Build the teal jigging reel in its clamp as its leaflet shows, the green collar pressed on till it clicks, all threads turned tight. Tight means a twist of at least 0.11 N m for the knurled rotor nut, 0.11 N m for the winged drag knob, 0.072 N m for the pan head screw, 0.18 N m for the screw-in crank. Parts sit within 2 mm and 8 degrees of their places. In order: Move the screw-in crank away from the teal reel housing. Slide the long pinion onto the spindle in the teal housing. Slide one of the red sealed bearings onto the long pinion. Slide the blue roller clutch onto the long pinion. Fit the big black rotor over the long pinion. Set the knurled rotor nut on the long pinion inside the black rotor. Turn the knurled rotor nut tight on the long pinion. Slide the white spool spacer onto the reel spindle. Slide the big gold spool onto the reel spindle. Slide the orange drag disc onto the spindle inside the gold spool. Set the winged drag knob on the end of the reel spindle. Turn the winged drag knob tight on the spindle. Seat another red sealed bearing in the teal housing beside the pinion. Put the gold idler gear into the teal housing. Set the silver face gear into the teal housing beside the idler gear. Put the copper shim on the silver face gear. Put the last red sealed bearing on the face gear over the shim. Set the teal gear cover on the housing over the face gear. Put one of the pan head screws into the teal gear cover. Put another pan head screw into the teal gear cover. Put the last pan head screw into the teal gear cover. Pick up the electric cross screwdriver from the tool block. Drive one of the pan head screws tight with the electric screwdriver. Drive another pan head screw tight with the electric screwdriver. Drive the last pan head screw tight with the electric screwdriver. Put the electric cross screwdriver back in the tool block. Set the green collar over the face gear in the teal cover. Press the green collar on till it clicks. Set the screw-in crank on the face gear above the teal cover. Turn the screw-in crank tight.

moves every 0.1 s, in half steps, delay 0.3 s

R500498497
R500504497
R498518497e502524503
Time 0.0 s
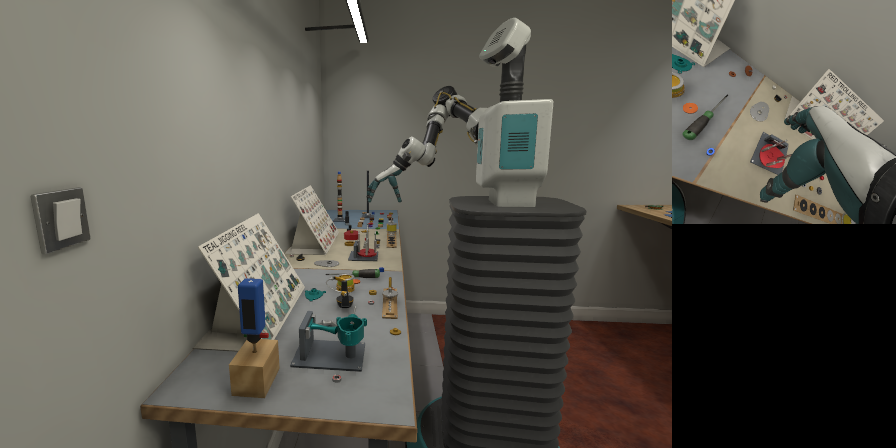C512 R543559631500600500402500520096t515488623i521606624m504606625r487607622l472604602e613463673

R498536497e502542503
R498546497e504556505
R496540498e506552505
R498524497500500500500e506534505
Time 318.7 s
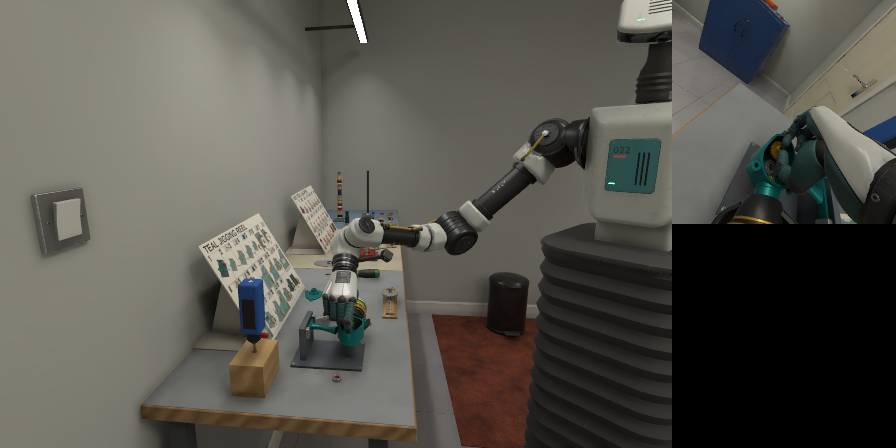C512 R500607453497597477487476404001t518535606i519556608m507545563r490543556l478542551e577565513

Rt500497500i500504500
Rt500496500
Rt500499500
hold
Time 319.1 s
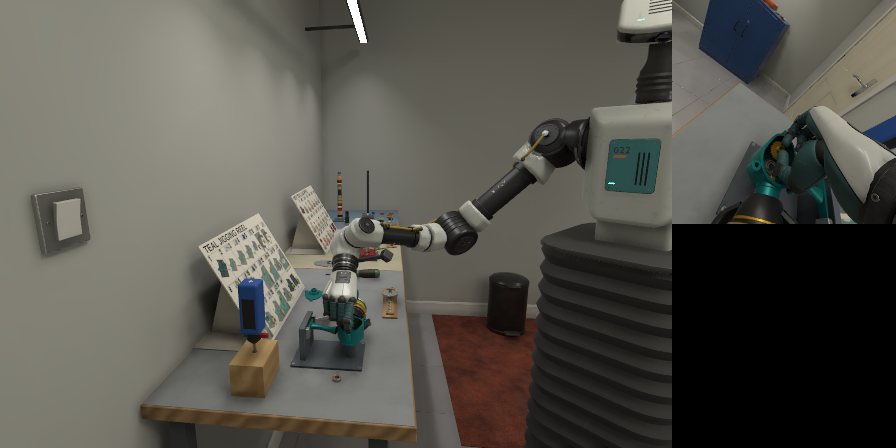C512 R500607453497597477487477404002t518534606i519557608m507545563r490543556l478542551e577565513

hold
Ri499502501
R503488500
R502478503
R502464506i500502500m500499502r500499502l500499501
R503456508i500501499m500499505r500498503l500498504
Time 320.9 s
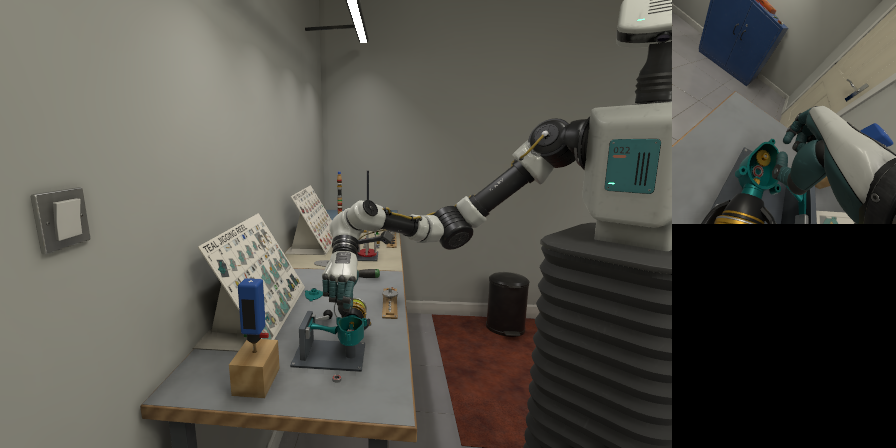C512 R500596455497597477487477404009t518531609i517565613m506543577r490540566l478540559e576562518

Rt498481499i505513499m502543514l501499501
Rt498491497i503506498m503524501
hold
Rt499497500
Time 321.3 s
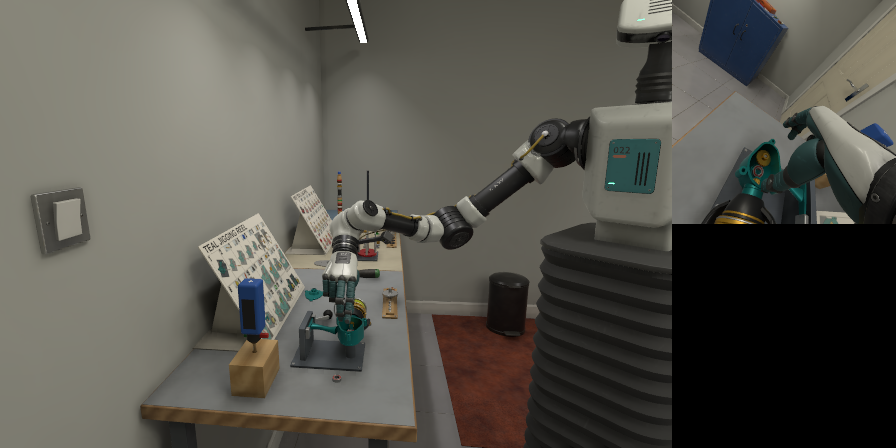C512 R500596455497597477487477404091t517493624i521601626m505597626r490540566l478539560e576562518

R502492503502504499500t500514502i501495500m500490500
R502482519505518496500t500519502i501490500m500488500
R501474534508532494500t500515501m500488500
R501472544510538493500t500511500i500496498m500488500
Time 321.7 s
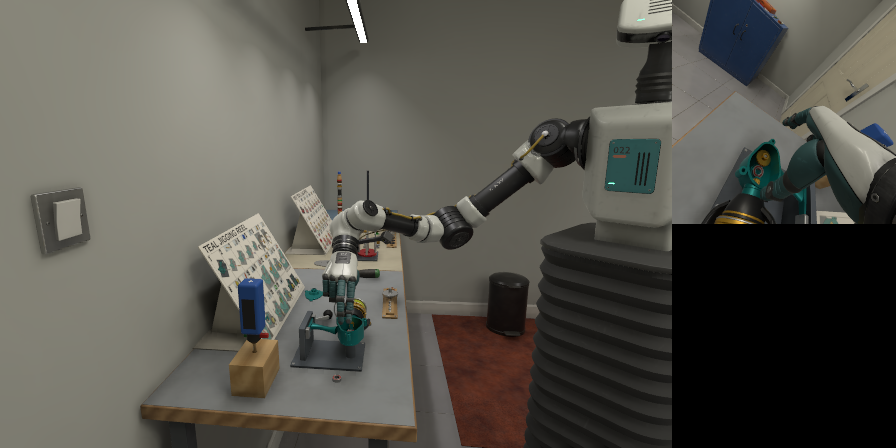C512 R500595455497597477486477404095t515492624i523600626m507603625r490540566l479539560e576562518

R501474544510538493500t500513500i500493499m500488500
R500478546510538493500t500513500i500489500m500488500
R500482546508540494500t500511500i500489500m500488500
R498486547508540494500t500509500i500489500m500488500
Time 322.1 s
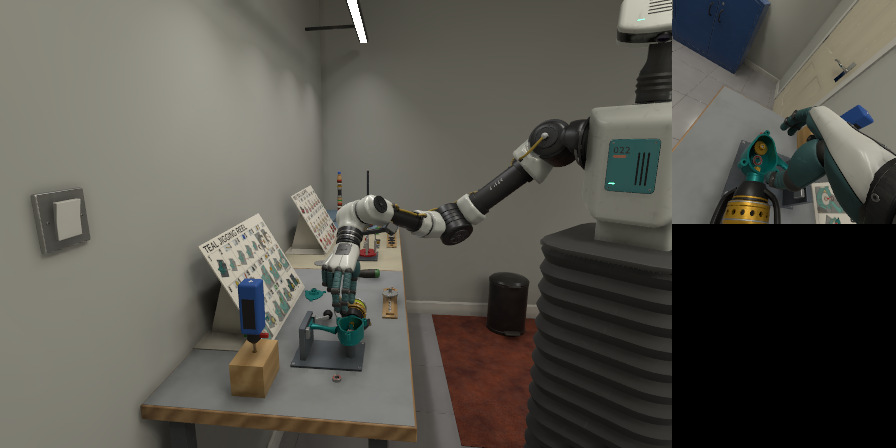C512 R500591463497599483463484409061t515512625i524589625m507586625r490540566l479539560e579561528

R499492548508540494500t500509500i500488500m500488500
R499496548508538494500t500503500i500488500m500495500
R499498548507540492500t500504500i500494500m500495500
R498500550505540494500t500501500i500499500m500499500
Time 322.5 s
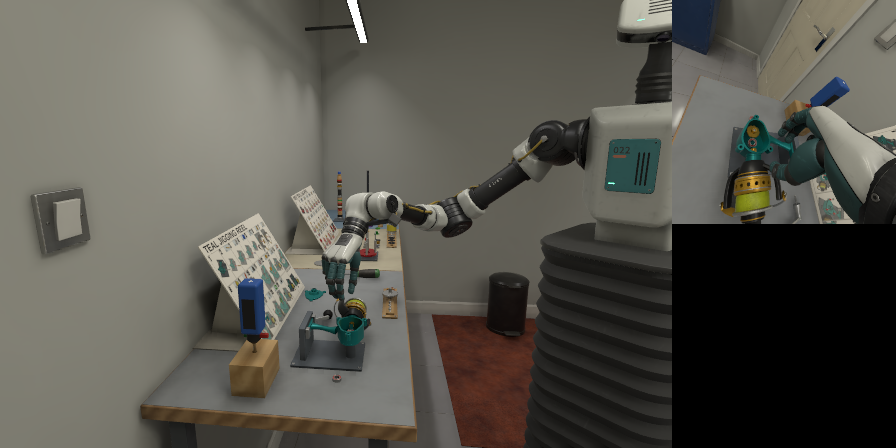C512 R499589473498599490439491421032t515525625i524574626m507570625r490540566l479539560e582557537

R496502551506540495500t501512497i499496498m500494498r500500498l500500499
R496504551506540495500t500501500i500497500m500499500r500499500l500501500
R496504551505540496500r500499500
R498508552505540496500m500501501r500500501
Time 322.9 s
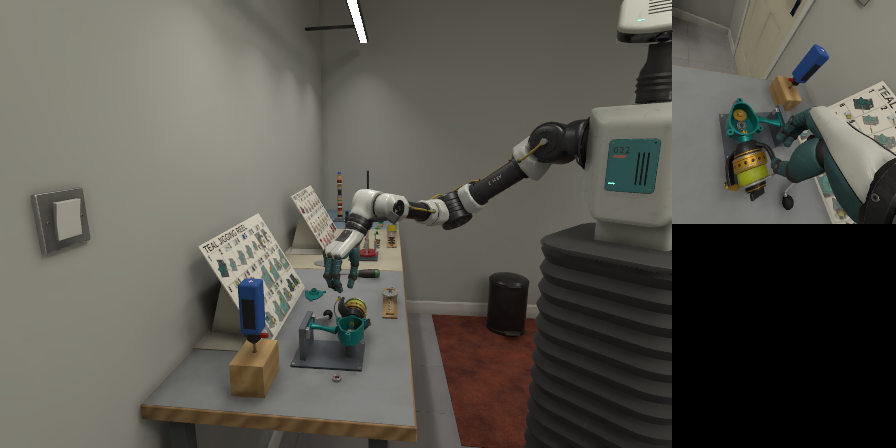C512 R499590483500600494420497440021t515530624i523567625m507566625r490540566l479539560e585553544

R496510554504540499500t500498500
R496512554504542499500l500499500
R496512551504540499500
R496514551503540500500
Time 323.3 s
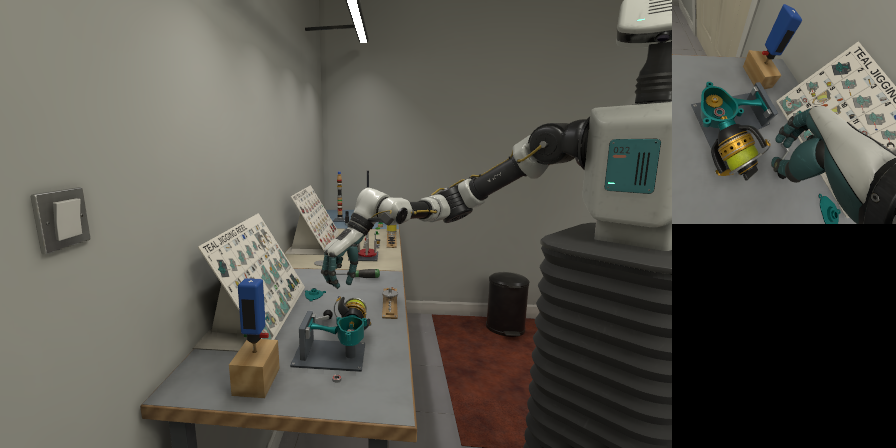C512 R498592494501600497407500464022t515529625i524565626m507565625r490540566l479540560e587550550

R498516552504540502500
R499516551502542503500
R501516550502540503500
R501514547502536503500
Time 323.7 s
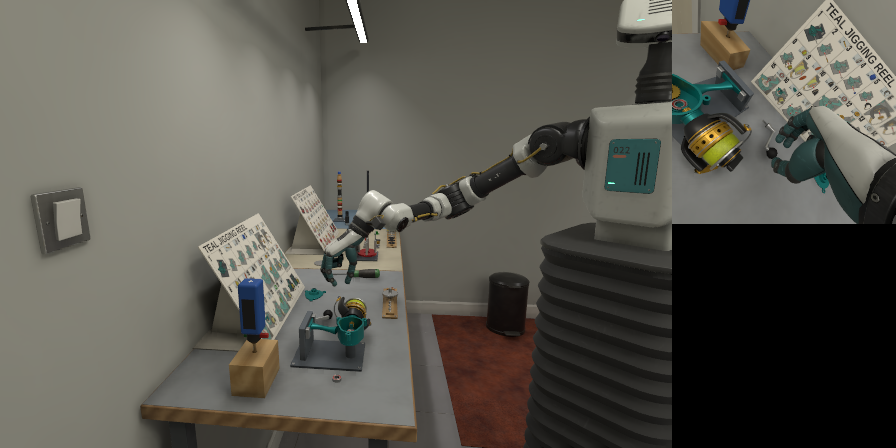C512 R496595505500600498400500491022t515528624i524565626m507565625r490540566l479539560e589548553

R502512539502528503500
R501506522501518502500
hold
hold
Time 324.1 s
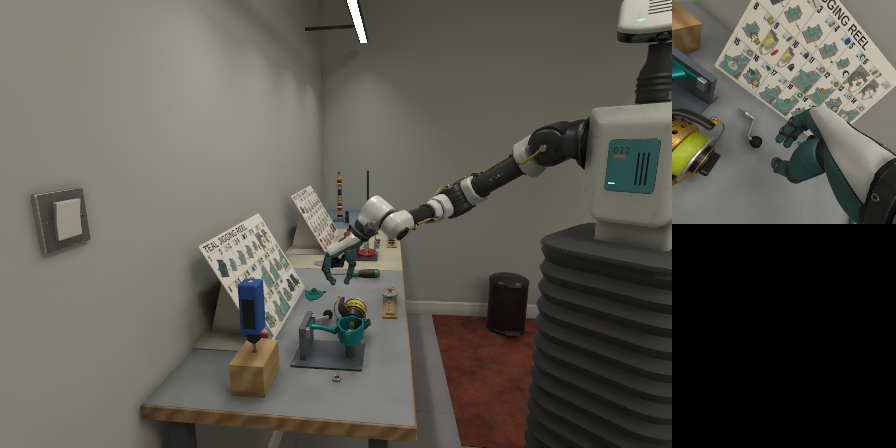C512 R496598514498600500401498516022t515528624i524565626m507565625r490540566l479539560e591548554

hold
hold
hold
R500498497
hold
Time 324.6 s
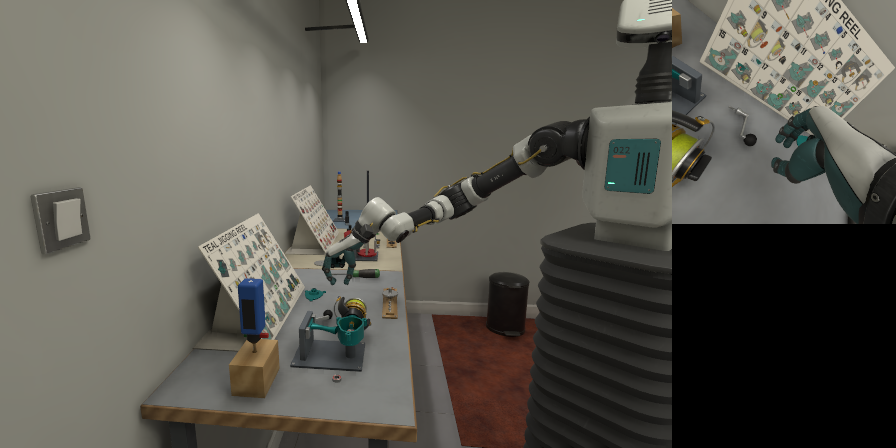C512 R496599515498600500402498519022t515528624i524565626m507565625r490540566l479539560e591549554

hold
R500496497
hold
hold
B502503495
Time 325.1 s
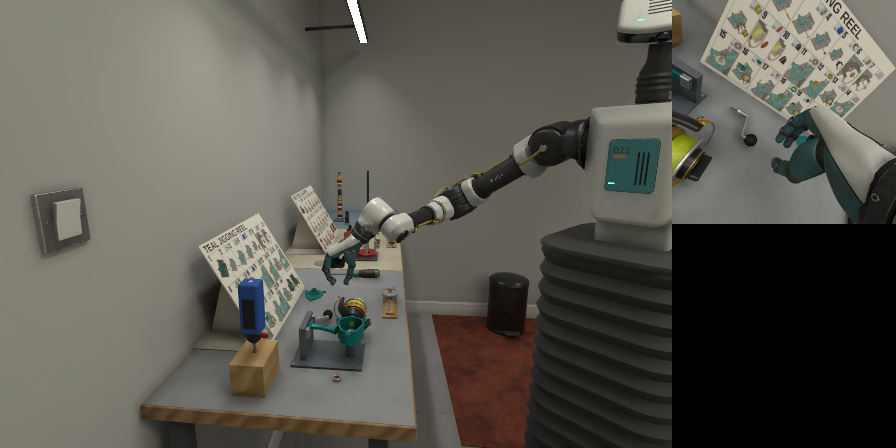C512 R496599515498600500402498519022t515528624i524565626m507565625r490540566l479539560e591550553

B507511484
B514522469
B521532456
B527540444
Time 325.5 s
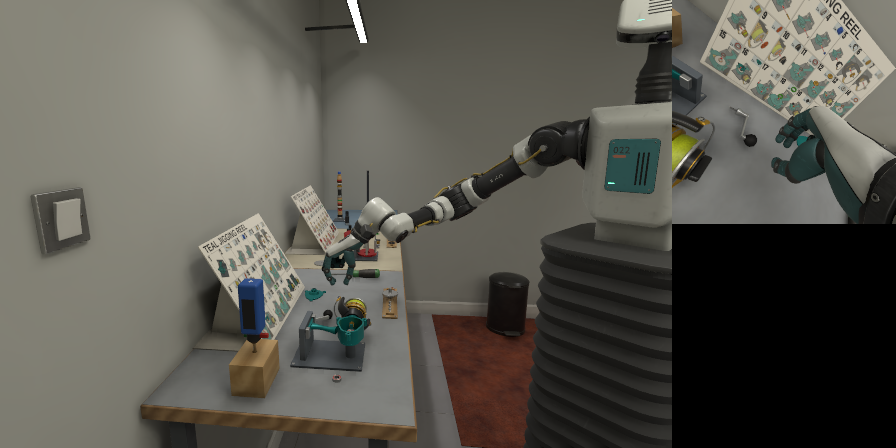C512 R497599516498600500402498520022t515528624i524565626m507565625r490540566l479539560e593550552

B531545436
B534549429
B535550427
B535549427
